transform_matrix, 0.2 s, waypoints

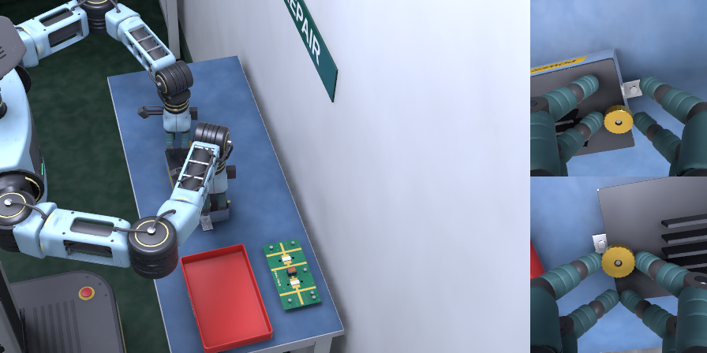R 486 -109 868, 0 0 -100, 13 99 0, 25, tips 19 -21 131, 19 21 131, -19 9 127, -19 -7 128. L 447 94 867, 0 0 -100, 22 97 0, 34, tips 19 25 131, 19 -25 131, -19 -22 130, -19 22 130. Base. Camera 253 -1244 2349, 19 61 -77, 96 -26 3
right matrix: -0.992 0.128 -0.005 0.486 0.128 0.992 0.001 -0.109 0.005 0.000 -1.000 0.868; gripper: 0.025; thumb: 0.019 -0.021 0.131; index: 0.019 0.021 0.131; middle: -0.019 0.009 0.127; ring: -0.019 -0.007 0.128
left matrix: -0.974 0.225 0.001 0.447 0.225 0.974 0.001 0.094 0.000 0.001 -1.000 0.867; gripper: 0.034; thumb: 0.019 0.025 0.131; index: 0.019 -0.025 0.131; middle: -0.019 -0.022 0.130; ring: -0.019 0.022 0.130
base: 0.000 0.000 0.000

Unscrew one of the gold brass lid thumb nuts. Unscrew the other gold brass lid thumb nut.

right matrix: -0.698 0.716 -0.004 0.480 0.716 0.698 0.003 -0.120 0.005 -0.001 -1.000 0.868; gripper: 0.036; thumb: 0.019 -0.027 0.131; index: 0.019 0.027 0.131; middle: -0.019 0.019 0.129; ring: -0.019 -0.019 0.129
left matrix: -0.632 0.775 0.000 0.453 0.775 0.632 0.000 0.104 0.000 0.000 -1.000 0.867; gripper: 0.035; index: 0.019 -0.026 0.131; middle: -0.019 -0.024 0.130; ring: -0.019 0.025 0.130
